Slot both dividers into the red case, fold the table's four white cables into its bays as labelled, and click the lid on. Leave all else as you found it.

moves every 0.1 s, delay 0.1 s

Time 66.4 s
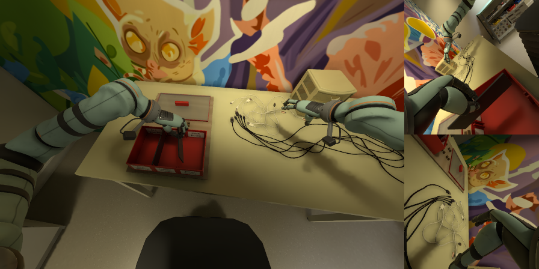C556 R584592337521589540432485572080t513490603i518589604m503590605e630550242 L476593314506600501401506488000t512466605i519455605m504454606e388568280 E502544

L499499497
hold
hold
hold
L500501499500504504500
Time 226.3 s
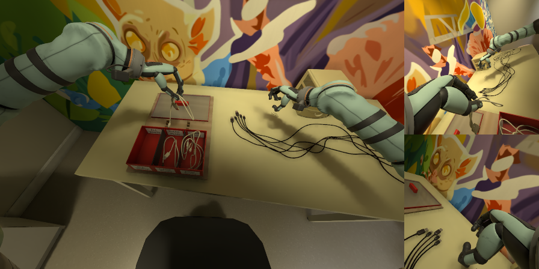C556 R568595356469594517486478596016t513518590i514557592m505537563e620566261 L476563330534592482423516438000t518467604i518455604m503457602e384542283 E502544

R529522520489524488500t501500500i500498499 L455497483502516503500
R527522519490522489500t501505499i501494498m500500498 L456498484502516503500
R523523516491519490500t500501500i500498499m501500500 L460498486502514502500
R519525513493516492500t500505499i501496499m500500499 L465498487502512502500
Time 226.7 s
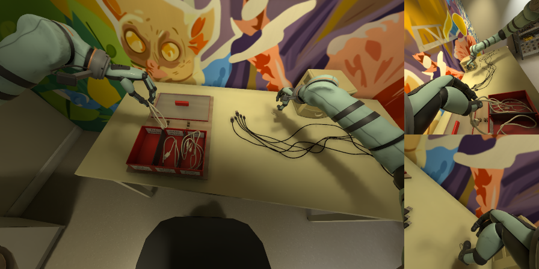C556 R582606365489599508518494598013t514520590i514555591m505537562e613567270 L456562323526594479410515459000t518467604i518455604m503457602e376541272 E502544

R514524509495512494500t500500501i500503501m500500501 L471498489502511502500
R509521506497507495500 L478498491501509502500
R504518503498504497500i499503501 L488498495
R500514500t500499500 L496498498
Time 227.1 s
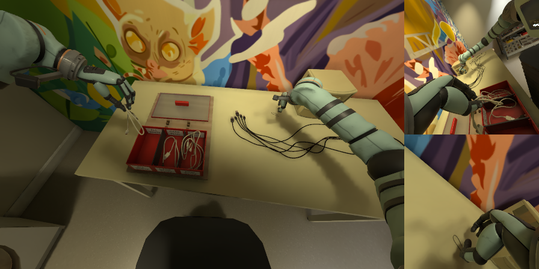C556 R589617369499600500535500594010t514523591i515555591m505537562e606570276 L444562319520596479405514474000t518467604i518455604m503457602e372539265 E502544

R500507499
R500502499
hold
hold
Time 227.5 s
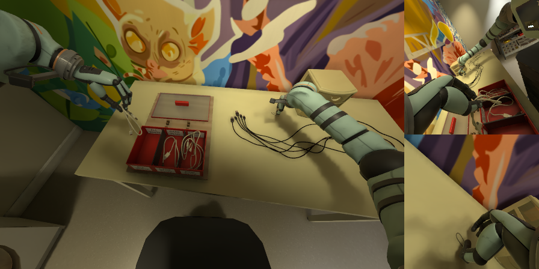C556 R589621370500600499537501593012t514522591i514556592m505537562e604571277 L442562318519596478404514474000t518467604i518455604m503457602e372539265 E502544

hold
hold
hold
hold
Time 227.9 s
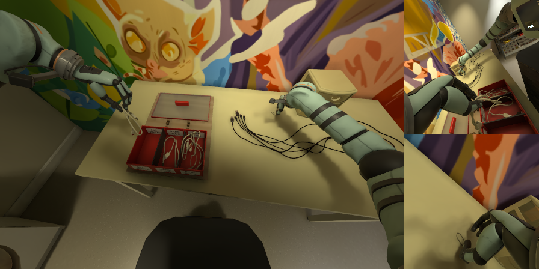C556 R589621370500600499537501593012t514522591i514557592m505537562e604572277 L442562318519596478404513474000t518467604i518455604m503457602e372539265 E502544

hold
hold
hold
L505504487
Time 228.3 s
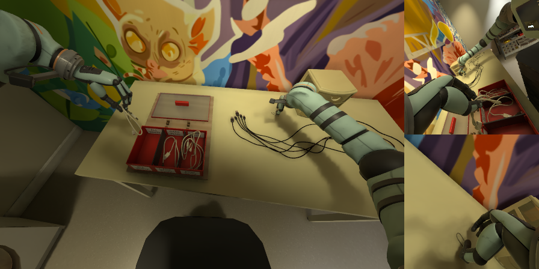C556 R589621370500600499537501593012t514522591i514557592m505537562e604572277 L442562318519596478404513474000t518467604i518455604m503457602e372539265 E502544

L510510476
L509516471
L504522471
L497528476501500500500
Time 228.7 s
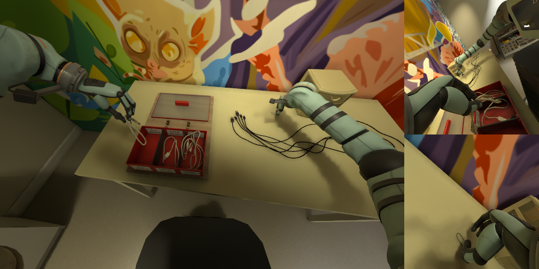C556 R589621370500600499537501593012t514522591i514557592m505537562e604572277 L446568309519596478404513474000t518467604i518455604m503457602e368538257 E502544

L491532484502500501500
L489531499506500503500
L489530512510500505500e499509499
L493530514512499507500
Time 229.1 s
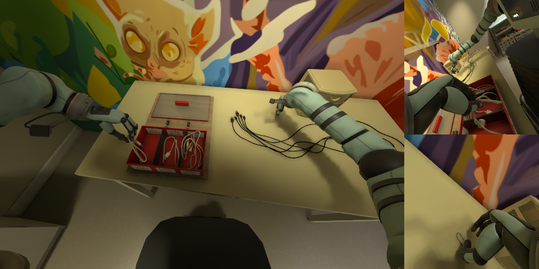C556 R589621370500600499537501593012t514522591i514556592m505537562e604572277 L443581305517597483404513475000t518467604i518455604m503457602e366539252 E502544

L497531510514499508500
L502532504515499508500
L507532502515499508500
L508528512514499507500
